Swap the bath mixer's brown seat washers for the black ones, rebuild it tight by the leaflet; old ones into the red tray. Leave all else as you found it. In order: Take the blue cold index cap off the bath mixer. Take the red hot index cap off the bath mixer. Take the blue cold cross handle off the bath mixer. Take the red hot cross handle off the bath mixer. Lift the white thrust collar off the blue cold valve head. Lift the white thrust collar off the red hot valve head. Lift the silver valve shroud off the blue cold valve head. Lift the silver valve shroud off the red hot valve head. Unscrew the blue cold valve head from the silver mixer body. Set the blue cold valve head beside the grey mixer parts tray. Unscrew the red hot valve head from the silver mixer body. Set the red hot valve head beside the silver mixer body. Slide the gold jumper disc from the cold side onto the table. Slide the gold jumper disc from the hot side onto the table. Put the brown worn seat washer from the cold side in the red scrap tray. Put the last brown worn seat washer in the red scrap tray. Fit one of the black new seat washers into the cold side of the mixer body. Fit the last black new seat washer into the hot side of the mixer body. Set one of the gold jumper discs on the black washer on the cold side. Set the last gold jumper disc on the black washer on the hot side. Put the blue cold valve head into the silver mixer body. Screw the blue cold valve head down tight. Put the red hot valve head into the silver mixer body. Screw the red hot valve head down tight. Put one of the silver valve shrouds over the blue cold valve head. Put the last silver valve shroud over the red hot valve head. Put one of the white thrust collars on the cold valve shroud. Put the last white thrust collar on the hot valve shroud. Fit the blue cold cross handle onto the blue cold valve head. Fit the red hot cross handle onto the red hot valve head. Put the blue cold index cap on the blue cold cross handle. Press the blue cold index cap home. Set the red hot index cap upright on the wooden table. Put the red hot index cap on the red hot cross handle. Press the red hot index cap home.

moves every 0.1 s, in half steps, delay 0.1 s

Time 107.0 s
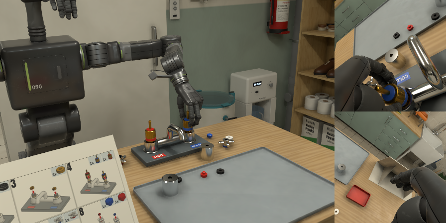C520 R429515500500600499546500411096t515488623i521606624m504606625r487607622l472604602e350507508 L514615536500600500435499576027t515473624i524432625m507431624r490459557l478459552e501563634

L500496500500386500500
L500498500501384498500t504472490r500498499e509472388
L500498500503382499500
L500496500503384499500
L500498500502392501500t503478493i498510497m499509497e489480407
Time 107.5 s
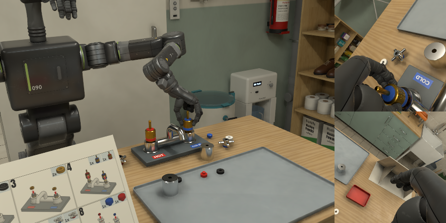C520 R428515500500600500546500411096t515488623i521606624m504606625r487607622l472604602e350508508 L514615536500600499401500487026t515474624i524433625m507432624r490457556l478458551e504557610

L499496502502432501500t501492498i499503499m500503499
L499496502502482501500t501500500i500499500m500499500r500501500
L499498502500542500500t501501500i500498500m501499500
L498498503500588500500t501501500i500498500m500498500e507498569
L497498505500608500500t500501500i500497500m500498500
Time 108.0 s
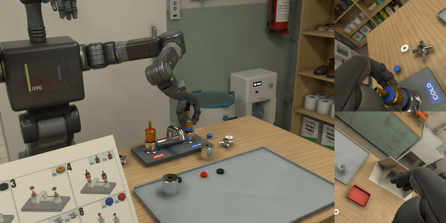C520 R429516499500600500546500411096t515488623i521606624m504606625r487607622l472604602e350508509 L514615536500600500413500451031t514477624i524431625m506431625r490458556l478458551e503555600

L498498503502614501500t499502500i500497500m500496500
L497498501502616501500t499502499m500499500
L496498499499614502500t500502499
L497498501497610501500t500502500r500502502l500501503
L497498501497604501500t500501500i500499500m500499500r500502506
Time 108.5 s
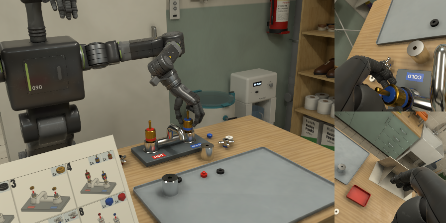C520 R429516500500600500546500411096t515488623i521606624m504606625r487607622l472604602e350508508 L514615536500600501411499546037t515480624i524428625m507428625r490458556l478458551e503559625

L497496501497596501500t500500501l501502506
L497496501499588502500l500501503
L500496500499584502500r500500502l500500503
L500496500497584501500m500500501r500500502l500500502
L498496499497584501500r500500502e505492484
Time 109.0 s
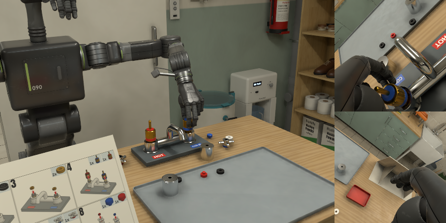C520 R429515500500600500546500411096t515488623i521606624m504606625r487607622l472604602e350508508 L514615536500600501475499597038t515480625i524427625m507427625r490460562l478460557e500564637

L498498499499586502500t500499500r500500502
L498498499500592500500r500500502l501500501
L498498499499592502500t500497500i500502501m500503500r500500502l501501501
L497496498497562501500t500491500i500507501m500509500
L497498501500528500500t500487500i500512500m500512500
